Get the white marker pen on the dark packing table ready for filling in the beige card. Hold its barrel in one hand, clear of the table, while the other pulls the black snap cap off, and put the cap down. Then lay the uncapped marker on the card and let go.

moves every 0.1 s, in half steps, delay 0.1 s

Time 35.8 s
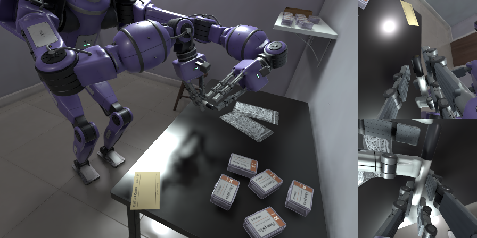C534 R530587412539592498415536462014e435552371 L540577397424551459440421512029e531542485

L489508495495504507500
L485508494
L491504496
hold
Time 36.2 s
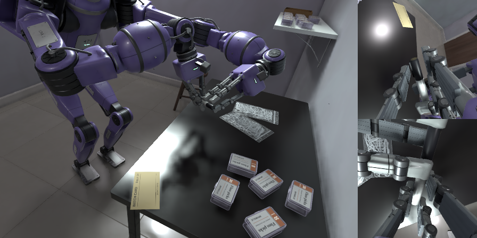C534 R530587412539592498415536462014e435552371 L538579396422548460443419515029e530544484

hold
L500500500500500500484
hold
hold
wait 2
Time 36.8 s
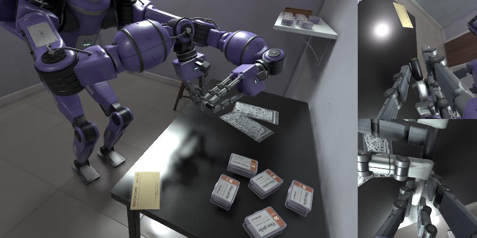C534 R529587412540592498415536462014e435552371 L538579396422548459443419514020e530545484

hold
hold
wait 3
R500502500502498501511
hold
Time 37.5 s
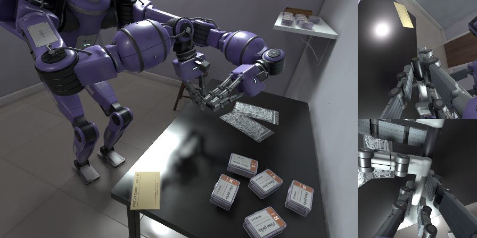C534 R529587412540592497415536462014e435552371 L538579396422548459443419513017e531544484

R500502500503500503500
hold
R500498500502498501500
hold
